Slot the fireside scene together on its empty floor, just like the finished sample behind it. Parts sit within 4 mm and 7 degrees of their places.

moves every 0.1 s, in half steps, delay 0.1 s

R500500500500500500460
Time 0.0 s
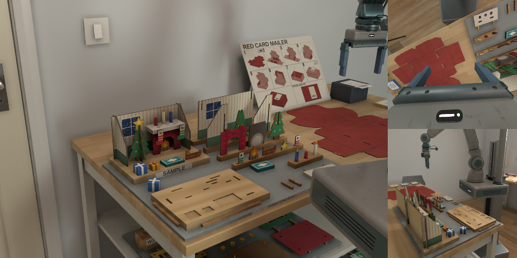C521 R623572559500600500404500473110e624473481

R494492498500500500460
R486478495500500500460
R473480489500502500460
R463496486500506500464
R457512486500516500500
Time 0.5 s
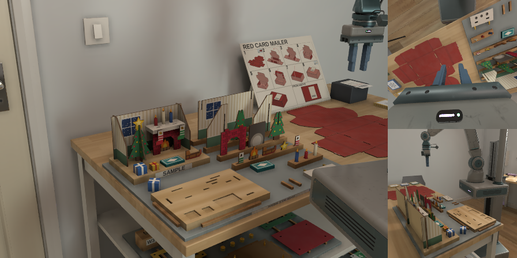C521 R619569557500600500403500474017e624472478

R457518486500528500500
R449524483500534500500
R437532477500536500500
R425538474500538500500
R418540472500538500500
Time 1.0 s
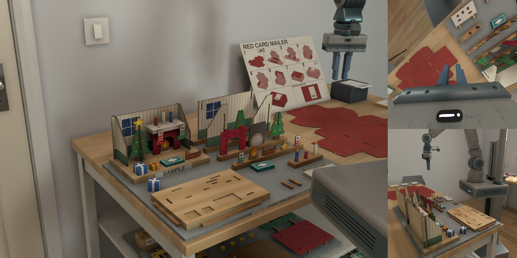C521 R604576552500600500400500502016e620472478

R416542470500538500500
R416542470500538500500
R418542470500538502500
R418540472500538502500
R418542472500538500500
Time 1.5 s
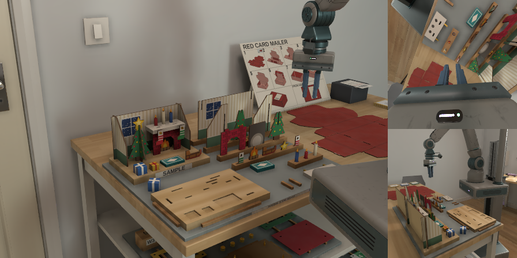C521 R582588545500600500407500537016e612474482

R416542472500538500500
R416542472500538500500
R418540472500538502500
R429536474500536502500
R441532479500536500500
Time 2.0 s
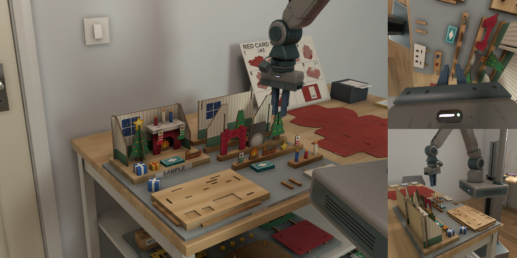C521 R559599537500600500426500567016e599479486

R453528484502534500500
R459526486500526500500
R463532486500516502500
R463544488
R471544489
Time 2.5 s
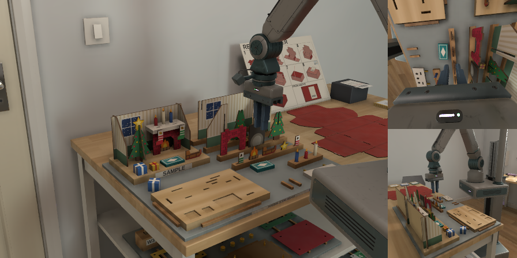C521 R547608533500600500444500583016e588484488

R486534495
R498520500
hold
hold
hold
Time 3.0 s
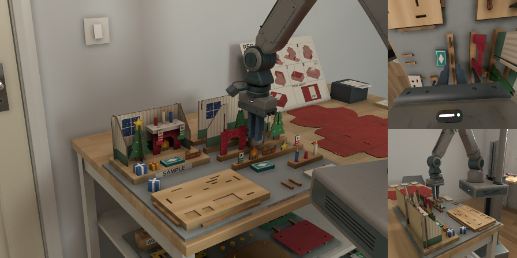C521 R544614532500600500443500582016e582488490

hold
R500518498
R500536496
R500548498
R500548498
R500538500
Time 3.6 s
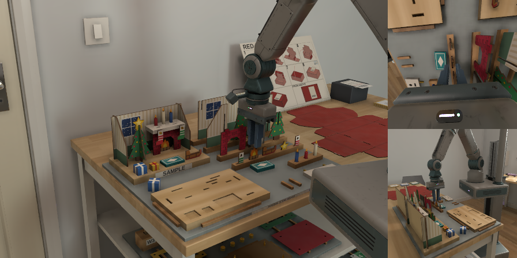C521 R544621532500600500443500582016e579491493

R500524500
R500512500
hold
hold
R500498500500500500484
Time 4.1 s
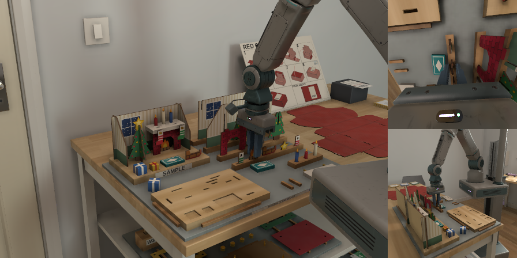C521 R544627532500600500443500582016e577495496

hold
hold
hold
R500496500
R500482500
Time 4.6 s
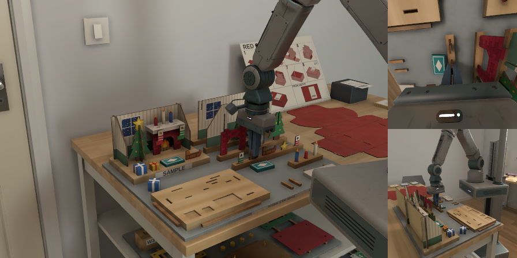C521 R543627531500600500443500582004e577495496

R500462496
R489438485
R476428467
R457448442
R440480423
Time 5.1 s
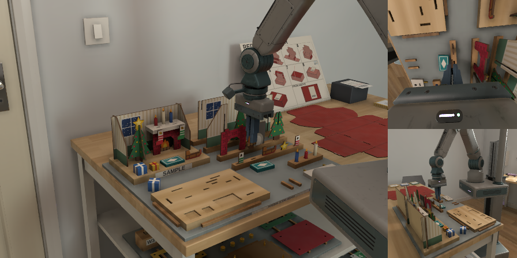C521 R540613527499600500443500582004e581488488

R434504415
R434514415
R434516415
R436518417
R444520427
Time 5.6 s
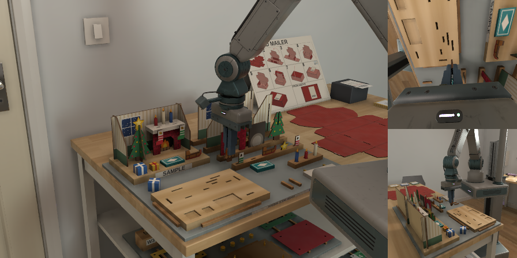C521 R522615504500600500443500582004e572489476

R457522442
R474522465
R489520487
R496512496
hold
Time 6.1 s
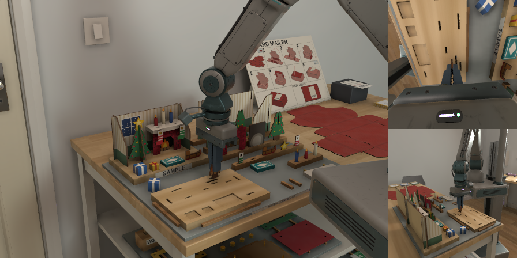C521 R513620493500600500443500582004e565493470

hold
hold
hold
R502510500
R502518498
R502518498
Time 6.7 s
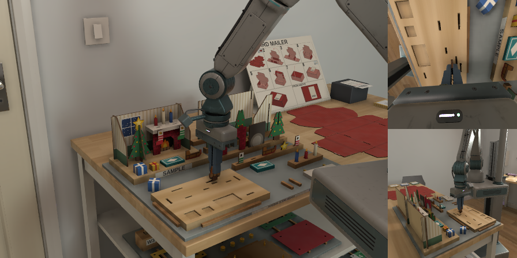C521 R513622493500600500443500582004e564494470

R500512500
R500512500
R500516500
R500516500
R500514500
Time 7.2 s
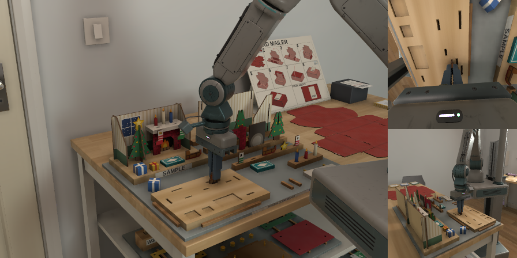C521 R513626493500600500443500582004e562496471

R500510500
R500512500
R500508500
R500504500
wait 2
R500502500500500500510
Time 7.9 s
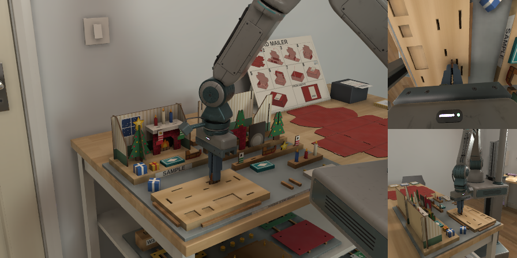C521 R513626493500600500443500582004e561497471

R500502500500500500509
hold
hold
R502488500
R502470500
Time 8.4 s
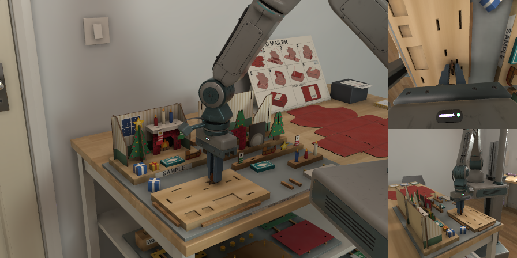C521 R513627493500600500443500582013e561497471

R511450511
R525440529
R542448548500500500503
R557472563
R564492573e536486544
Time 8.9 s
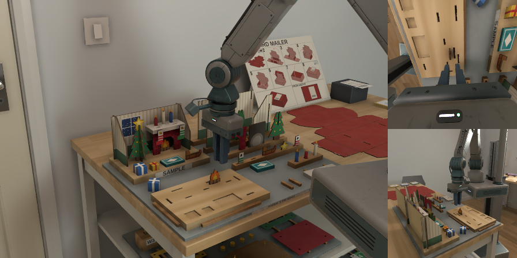C521 R519615498500600500443500582016e570489472

R566502577
R566504577
R566506575
R566506575
R568506575
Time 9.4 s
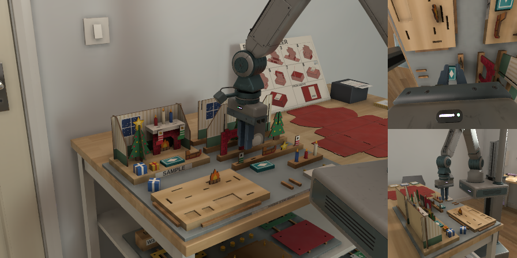C521 R536614518500600500443500582016e579487483

R564506573
R560510569
R551516557
R536522540
R519534523
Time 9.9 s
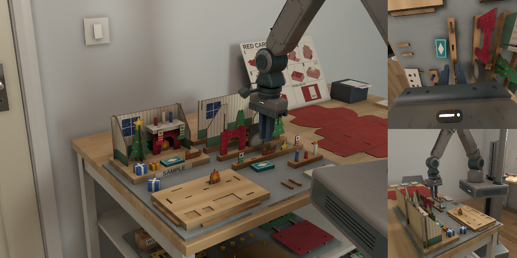C521 R553617537500600500443500582016e586488494

R508548508
R502550502
R500538500
R500522498
hold
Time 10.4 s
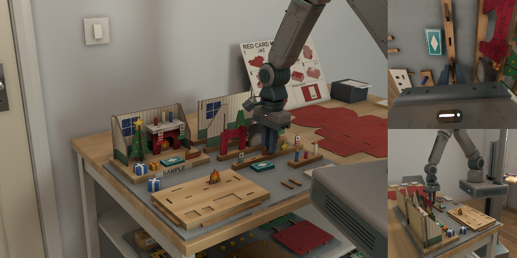C521 R556628540500600500443500582016e583495502

hold
R500500500
hold
R500500500500500500485
hold
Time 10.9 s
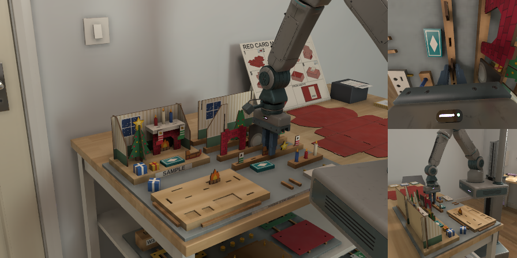C521 R556629540500600500443500582010e582495502

hold
hold
R500490500
R500476500
R498462492
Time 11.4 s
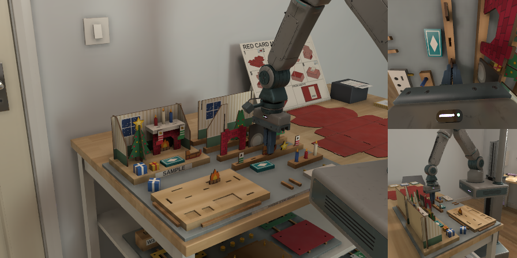C521 R556628540500600500443500582003e582495502

R493458476500500502500
R484464453
R474478425
R469492407
R467500404
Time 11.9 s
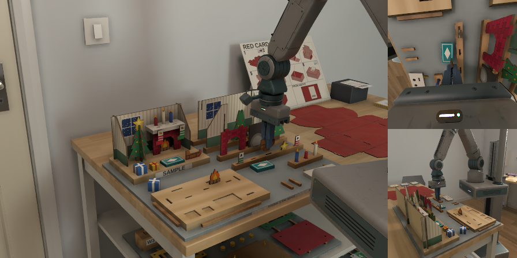C521 R551619527499600500443499582003e584488492

R469502403
R469502403
R467500404
R465500406
R469502405
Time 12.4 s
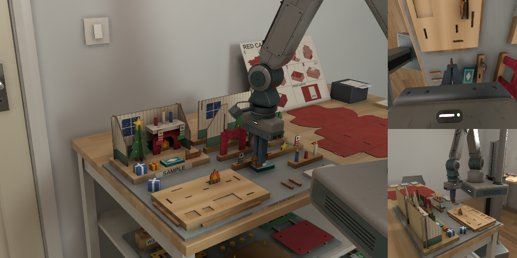C521 R542620501499600500443499582003e579485477

R469504409
R474506421
R479508437
R486512461
R493518482
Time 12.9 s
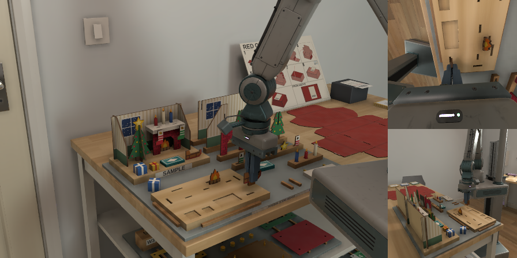C521 R535621480499600500443499582003e574485464

R500516496
hold
hold
R500500500
hold
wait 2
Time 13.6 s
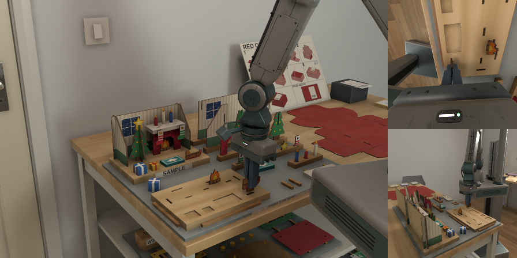C521 R534624479499600500443500582003e572487464

R500504502
R500510502
R500514502498502498500
R500512500
R500512500500500500500
R500516500
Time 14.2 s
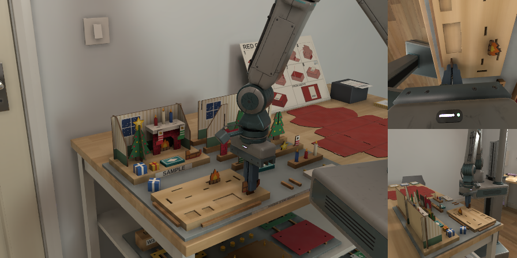C521 R534626479500600499444501583003e570488465

R500518500
R500516500
R500512500
hold
R500506500
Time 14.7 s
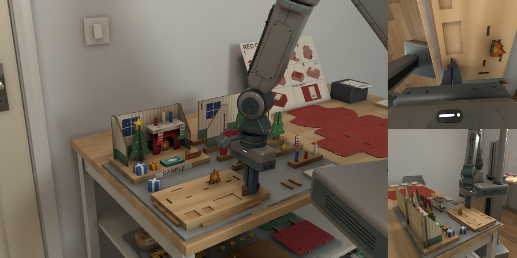C521 R534629479499600500444500583003e568490465

R500502500
hold
hold
R500502500500500500510
hold
